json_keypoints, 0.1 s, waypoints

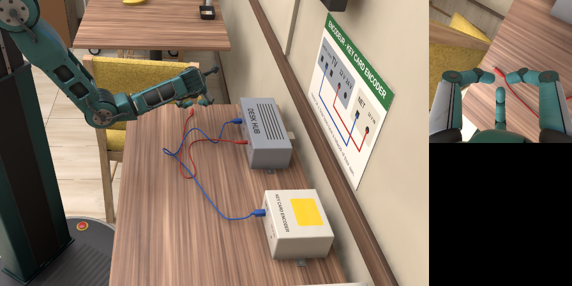R 282 468 65, -13 43 -89, 53 -73 -43, 23, tips 0 -20 136, 17 10 136, -17 10 136. Base. Camera 887 -583 855, -35 70 -62, 87 49 7
{"arm": {"points": [297.6, 415.7, 171.9, 270.9, 483.3, 74.0, 293.9, 452.0, 55.6], "thumb": [0.0, -19.8, 136.2], "index": [17.1, 9.9, 136.2], "middle": [-17.2, 9.9, 135.9]}, "base": [0.0, 0.0, 0.000]}

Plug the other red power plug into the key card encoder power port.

{"arm": {"points": [298.8, 414.4, 141.5, 262.0, 485.0, 49.2, 280.4, 452.4, 27.1], "thumb": [0.0, -20.0, 136.2], "index": [16.8, 9.8, 136.0], "middle": [-17.4, 10.2, 135.9]}, "base": [-0.1, 0.0, 0.000]}
